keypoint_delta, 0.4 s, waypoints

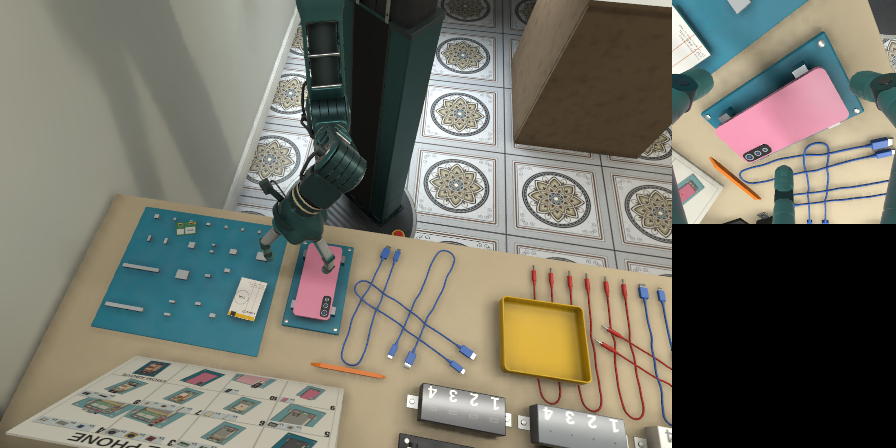R -76 759 365, -3 100 -4, 96 4 27, 113, tips 0 -67 153, 55 32 153, -55 32 153. Base. Camera 860, -1 88 48, 100 1 0

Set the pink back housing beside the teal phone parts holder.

R529540493520506505492496513t500504501i492495500m508495500 B500500500
